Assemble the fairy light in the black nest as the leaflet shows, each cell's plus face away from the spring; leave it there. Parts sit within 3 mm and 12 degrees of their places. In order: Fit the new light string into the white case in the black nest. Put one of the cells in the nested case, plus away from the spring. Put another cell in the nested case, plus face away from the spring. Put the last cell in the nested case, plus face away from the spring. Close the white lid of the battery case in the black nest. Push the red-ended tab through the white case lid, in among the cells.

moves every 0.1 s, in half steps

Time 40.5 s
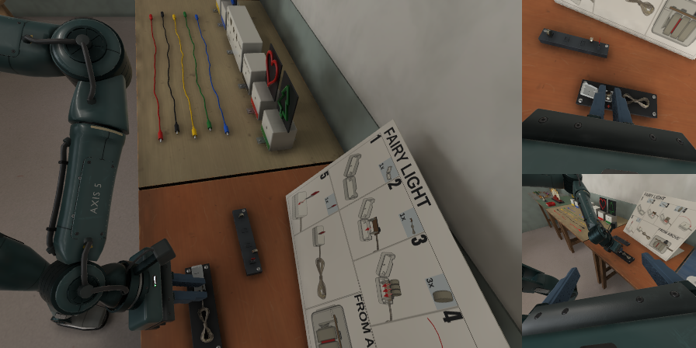C553 R438581217543534584590479463110e357610168 L491638284568571518526499403014e450562340

L503470512
L511462535
L519470569501500498500e494464560
L528482594501500496500e486468577
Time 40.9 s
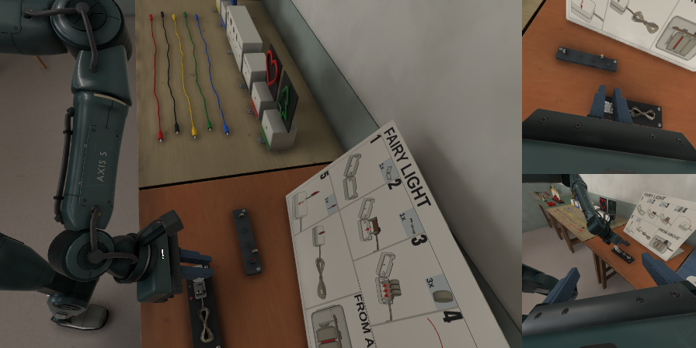C553 R438581217543534584590479463110e357610168 L493632293569570518526499403014e450557348

L529494603501500496500e479480583
L528504604502500497500e474492580
L527512599502500497500
L523514581
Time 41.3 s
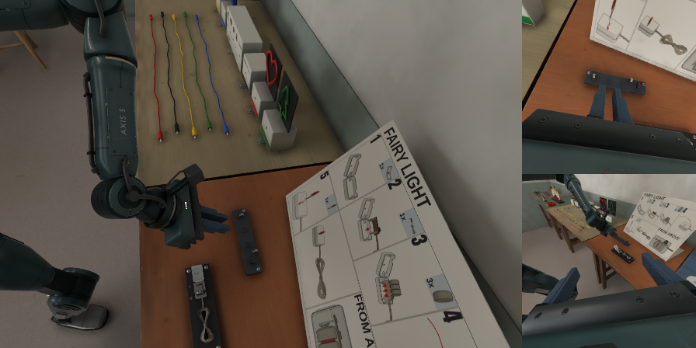C553 R438581217543534584590479463110e357610168 L500632317571568519526500403014e444554365

L516514559501500498500
L510510540e483514530
L507506525e486518522
L503504512e492514511
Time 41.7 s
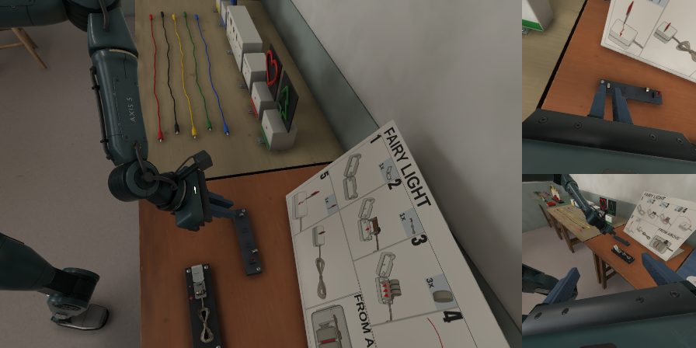C553 R438581217543534584590479463110e357610168 L502634325572567519526500403014e440556373

L501500506
hold
L500500500
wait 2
L514508501
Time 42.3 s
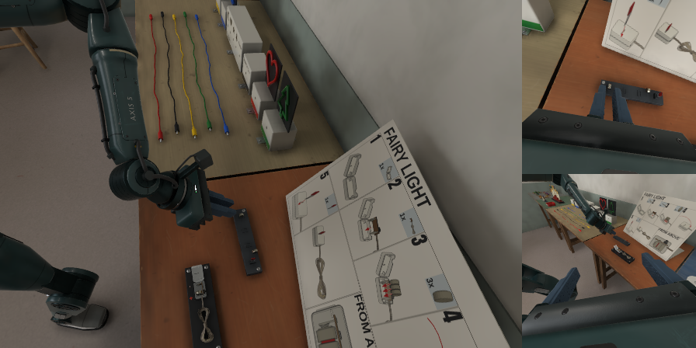C553 R438581217543534584590479463110e357610169 L502634325572567519526500403014e440557374

L528516503498498499500
L529520504
L524518505
L518514503
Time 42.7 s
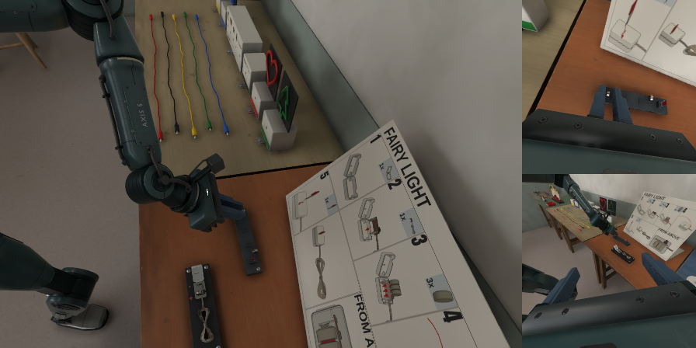C553 R438581217543534584590479463110e357610169 L508638326572567519527499404014e441559371

L512512501
hold
hold
L500500500500500500487
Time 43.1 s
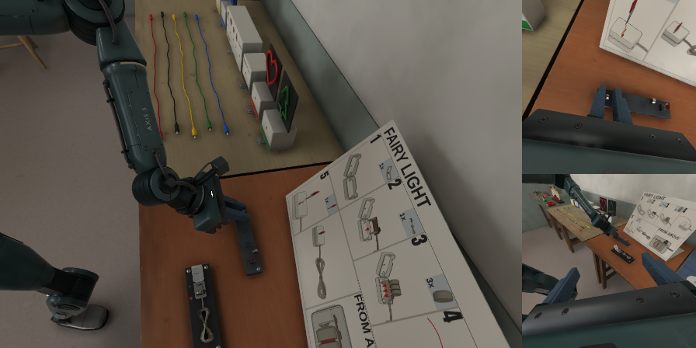C553 R438581217543534584590479463110e357610169 L509640327572567519526499404014e441560370

hold
hold
hold
hold
hold
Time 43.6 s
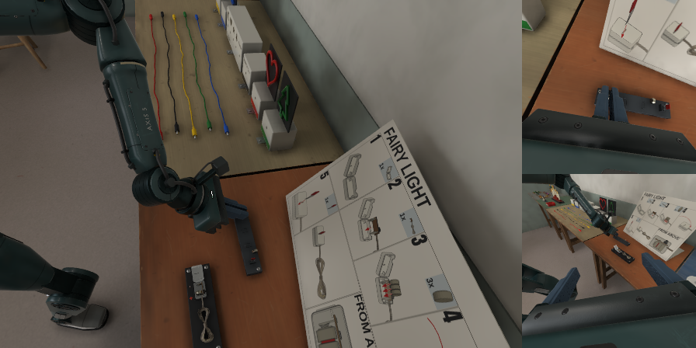C553 R438581217543534584590479463110e357610169 L509640327572567519527499404005e441560370

L496480492
L489462477
L475462447499500502500
L461474417
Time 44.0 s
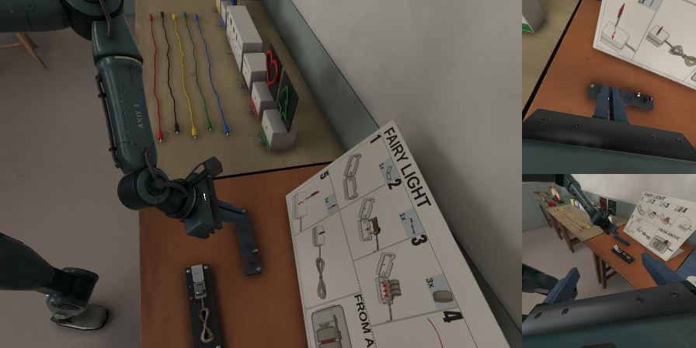C553 R438581217543534584590479463110e357610169 L505633319571568519527499404005e442557369

L453486401499500504500e530496435
L452494400
L453502401499502504500
L457508409499502504500
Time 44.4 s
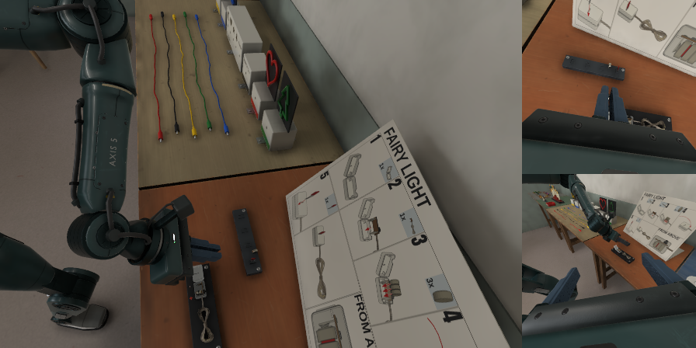C553 R438581217543534584590479463110e357610168 L495632297569570518526499403005e448558355

L468510429
L477508451499500502500
L485504469
L491502481499500502500
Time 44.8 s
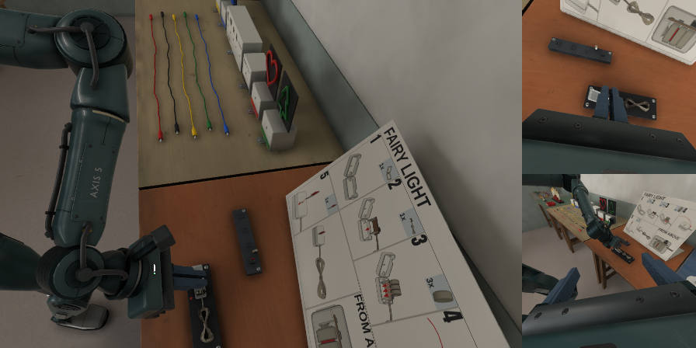C553 R438581217543534584590479463110e357610168 L491634287568571518526499403005e450562345

L497502490
hold
L500500500
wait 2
L500506500
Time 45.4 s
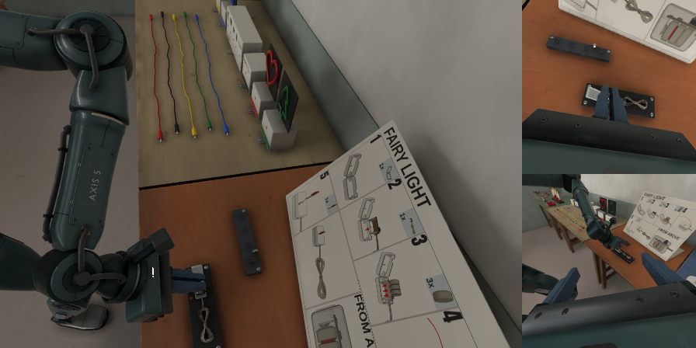C553 R438581217543534584590479463110e357610168 L491634286568571517526499403005e450562344

L500514500
L500516500
L500512500
L500508500
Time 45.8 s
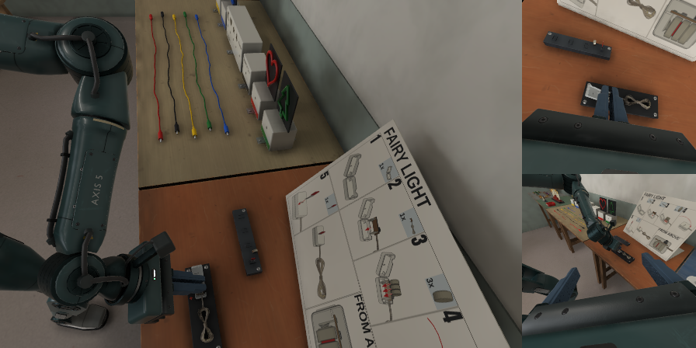C553 R438581217543534584590479463110e357610168 L491637286568571517526499403005e450563343

L500506500
L501502496
hold
L501500496
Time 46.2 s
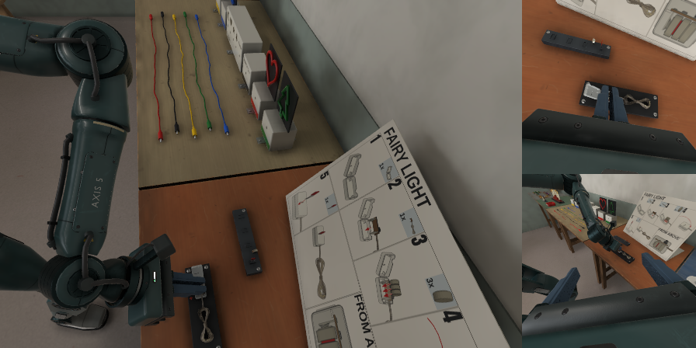C553 R438581217543534584590479463110e357610168 L491637286568571517526499403005e450564343

hold
hold
hold
hold
L500500500500500500510
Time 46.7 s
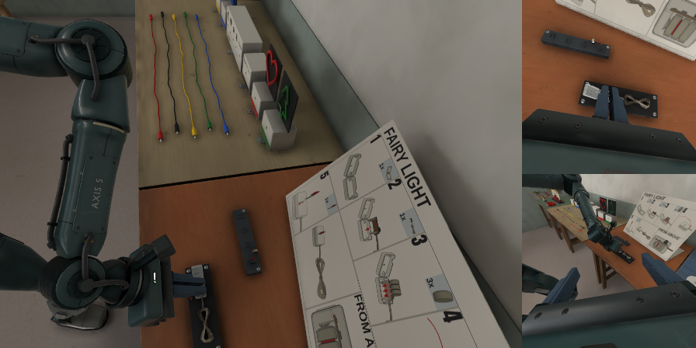C553 R438581217543534584590479463110e357610168 L491637285568571517526499403005e450564342

L500500500500500500509
hold
hold
L502490504
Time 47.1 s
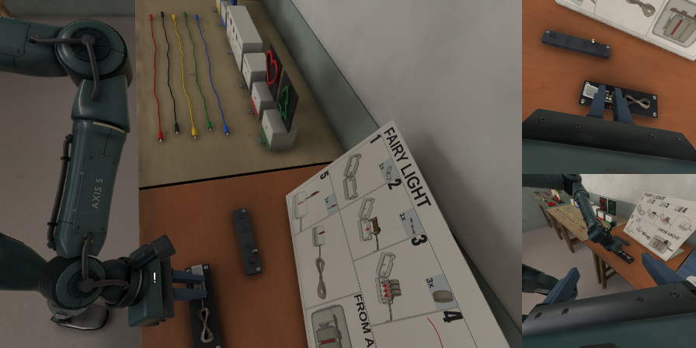C553 R438581217543534584590479463110e357610168 L491637285568571517526499403014e450564342

L509470509500498500500
L527462524499496504500
L551470545499492509500
L570486561497490510500
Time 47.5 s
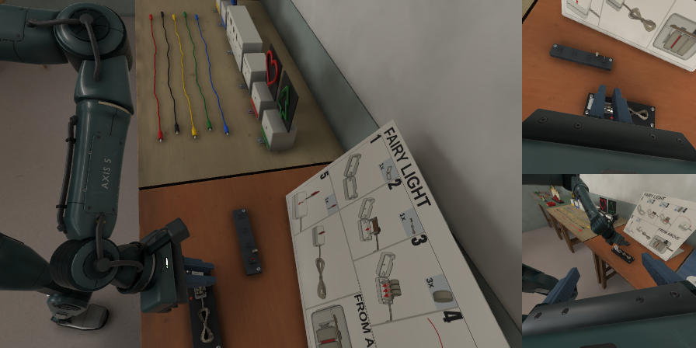C553 R438581217543534584590479463110e357610168 L497631291565573519529499404014e449560348

L572502565497490510500e495486531
L560508556499492509500
L544510542500494507500
L528512526499496504500
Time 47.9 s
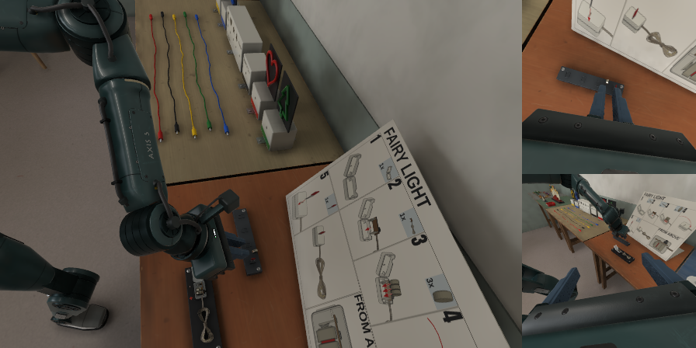C553 R438581217543534584590479463110e357610168 L509632303559578522535500406014e448558353

L518508516
L510504510499498502500
hold
hold
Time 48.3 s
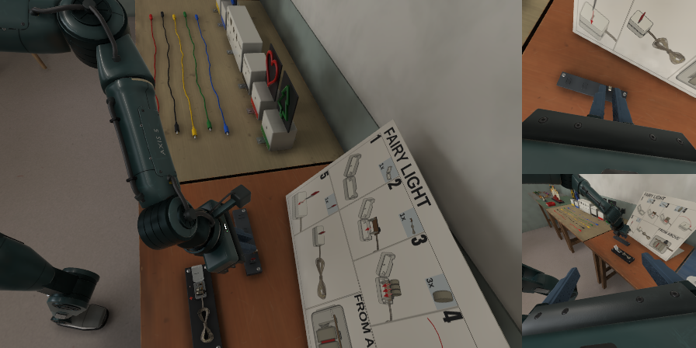C553 R438581217543534584590479463110e357610168 L512633305557579522536500407014e448559353

hold
hold
hold
L512510501501502498500
L522522501500502497500
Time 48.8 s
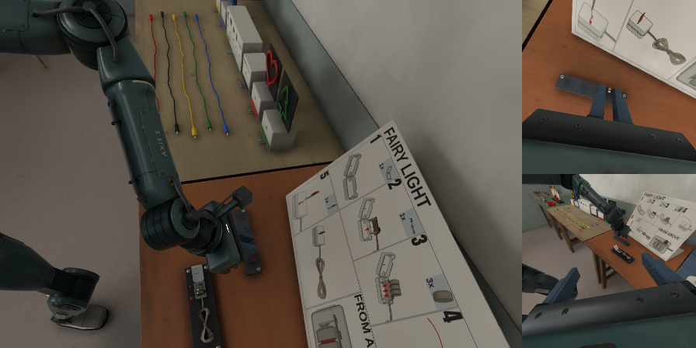C553 R438581217543534584590479463110e357610168 L514635305558578522535500407014e448559353

L522526501500502497500
L516524502
L512518504
L508512503
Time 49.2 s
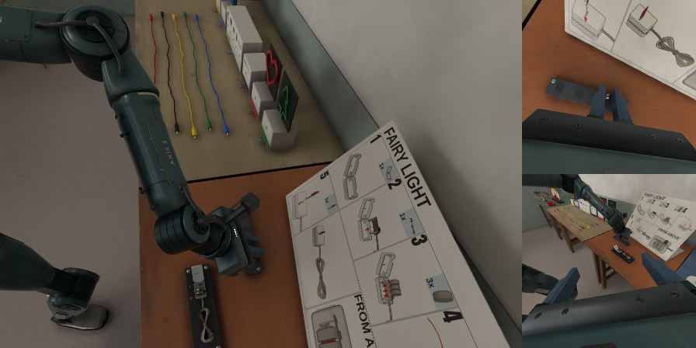C553 R438581217543534584590479463110e357610168 L517639306559578522535499406014e448563351

L504508501
hold
hold
L498500499500500500487
hold
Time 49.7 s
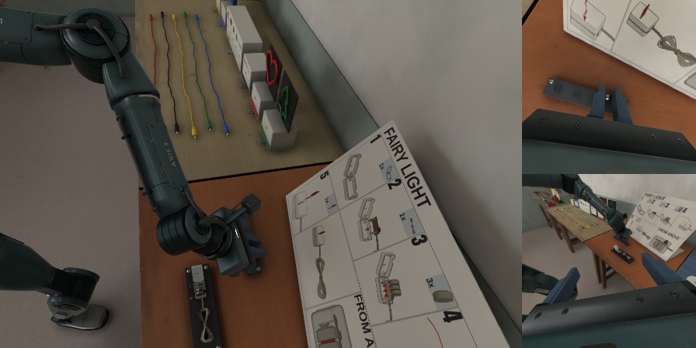C553 R438581217543534584590479463110e357610168 L517640306559578521535499406013e448563350

hold
hold
hold
hold
L492478497498502499500
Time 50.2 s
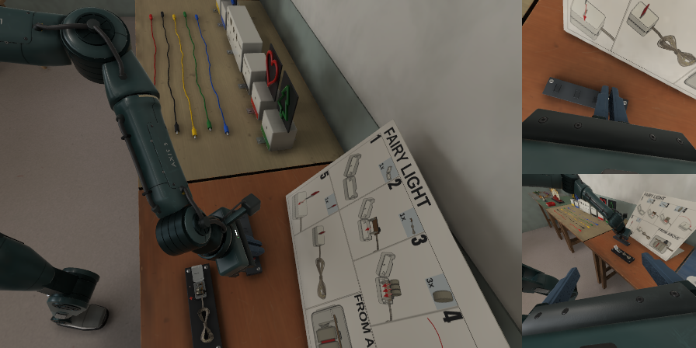C553 R438581217543534584590479463110e357610168 L517640306559578521535499406005e448563350

L479458487500502497500
L451460469502504494500
L423476449503506492500
L412490441503508492500e505494479
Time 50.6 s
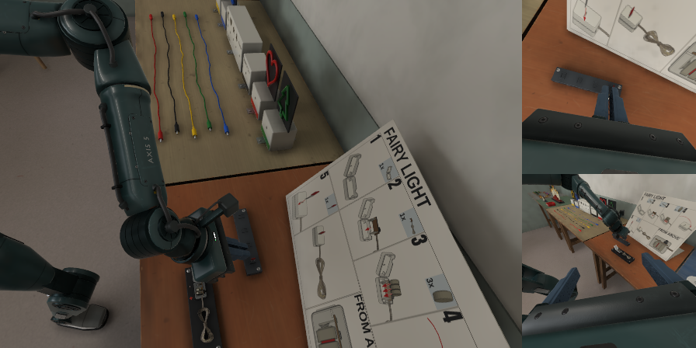C553 R438581217543534584590479463110e357610168 L507633299563575520532499405005e448560352

L415500443503508492500
L435506457503506492500
L452508470501504496500
L470508480501504498500
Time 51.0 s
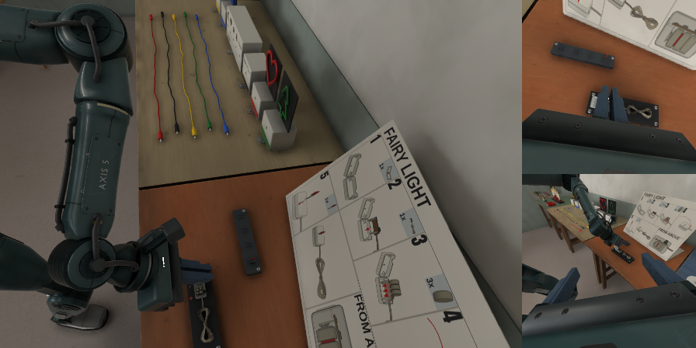C553 R438581217543534584590479463110e357610169 L492633289567572518527499404005e449561346

L481506489501502498500
hold
hold
hold
L500500500
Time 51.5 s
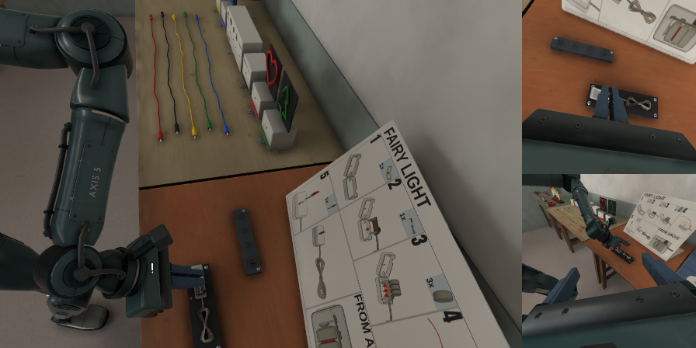C553 R438581217543534584590479463110e357610168 L490634288568571518526499404005e450562345

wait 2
L501506498
L501512498
L501512498
L500508500
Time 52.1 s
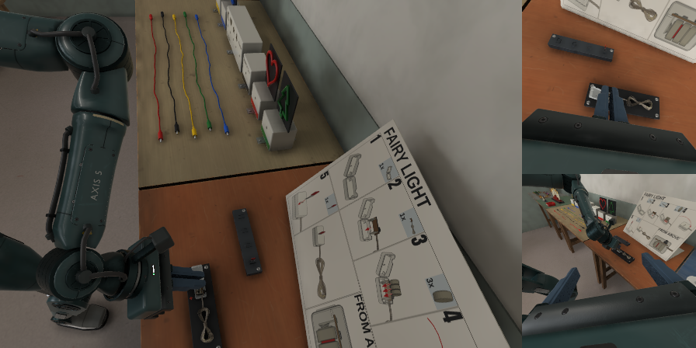C553 R438581217543534584590479463110e357610168 L490636288568571518526499404005e450563344

L500504497
hold
L501500496
L502500494
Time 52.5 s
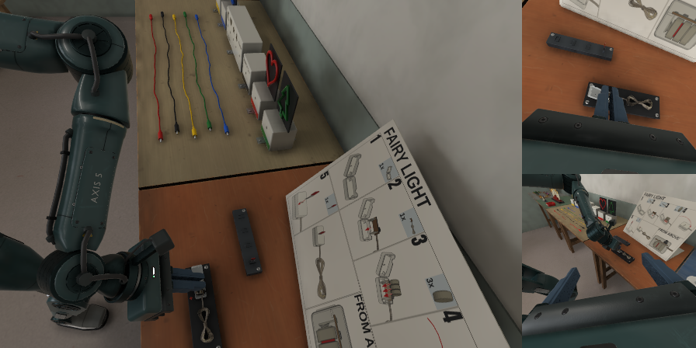C553 R438581217543534584590479463110e357610168 L490636287568571518526499404005e450563344

L501502496
L500504497
L500504500
L500506500
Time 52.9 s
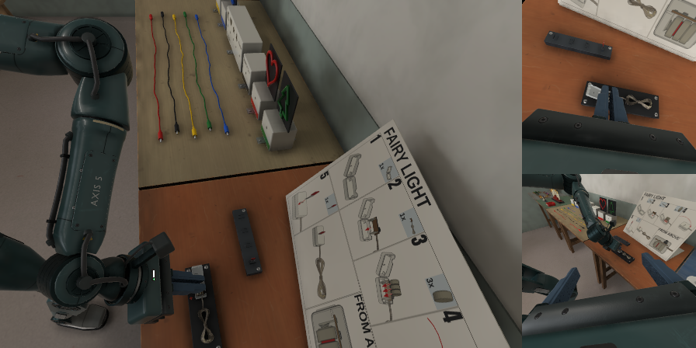C553 R438581217543534584590479463110e357610168 L490637286568571518526499404005e450564343

hold
hold
hold
hold
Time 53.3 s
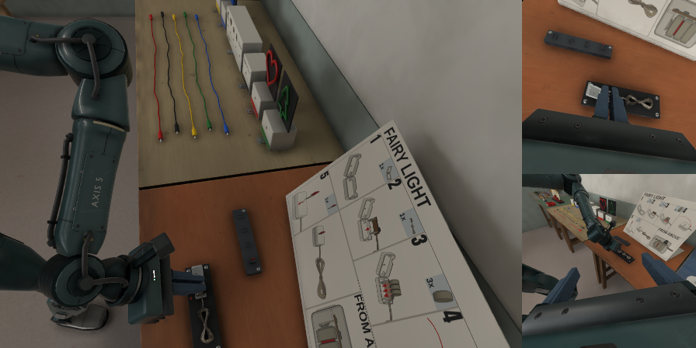C553 R438581217543534584590479463110e357610168 L490638286568571518526499404005e450564343

hold
L500500500500500500510
L500500500500500500508
hold
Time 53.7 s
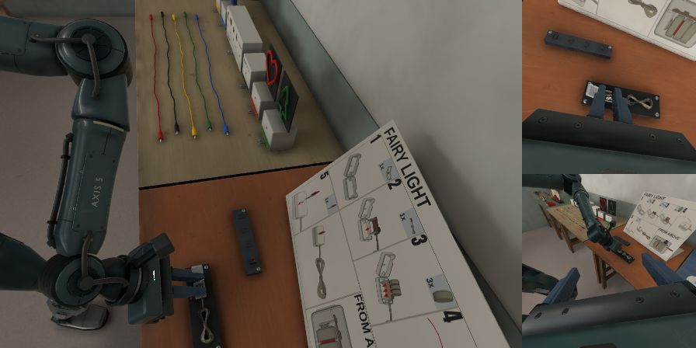C553 R438581217543534584590479463110e357610168 L490638286568571518526499404014e450564343

hold
L500498500
L500492500
L502490497
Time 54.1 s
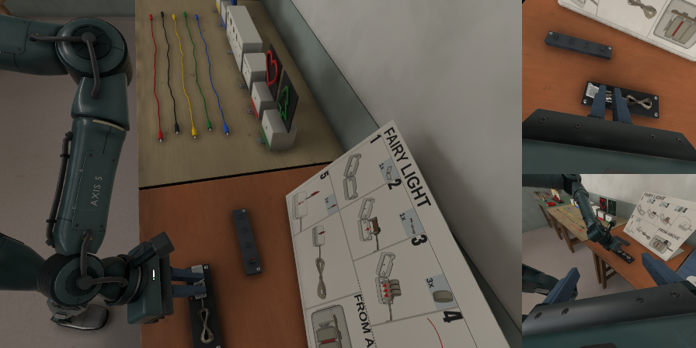C553 R438581217543534584590479463110e357610168 L490636286568571518526499404013e450564343

L503492492
L504498488
L504502488
L503506492
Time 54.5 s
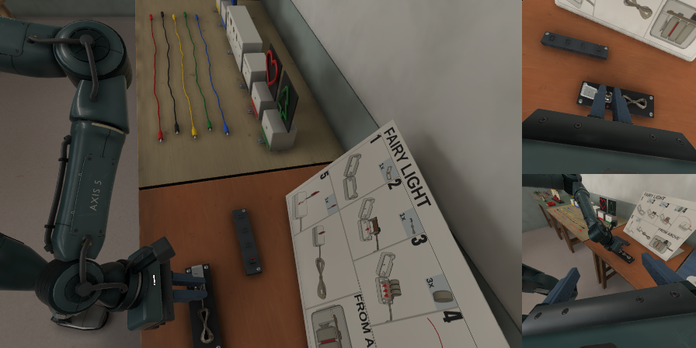C553 R438581217543534584590479463110e357610168 L491636284568571518526499404013e450564341

L502508497
L501510498
hold
L498504499
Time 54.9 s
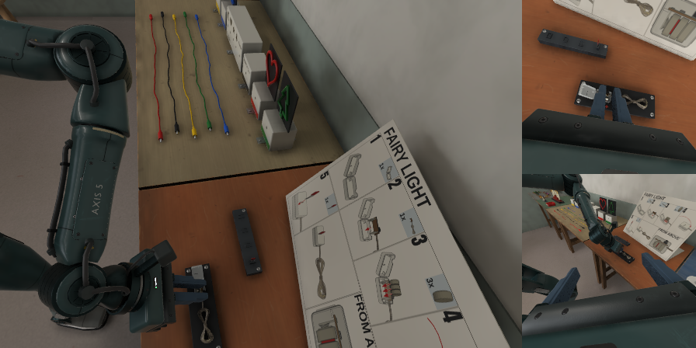C553 R438581217543534584590479463110e357610168 L491638284568571518526499404013e450565341

hold
hold
hold
hold
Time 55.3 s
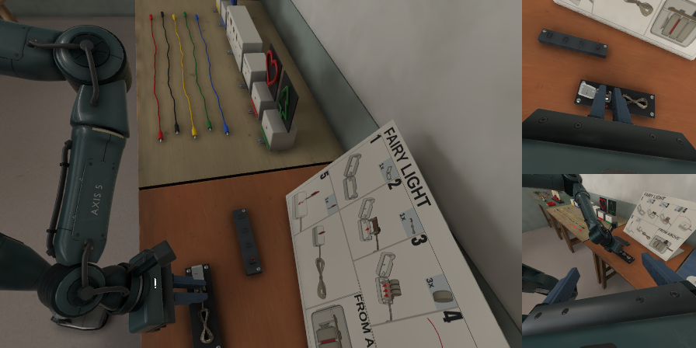C553 R438581217543534584590479463110e357610168 L491638284568571518526499404013e450565340

L499484504
L498466513500500500494
L493464537
L487478558e494474560
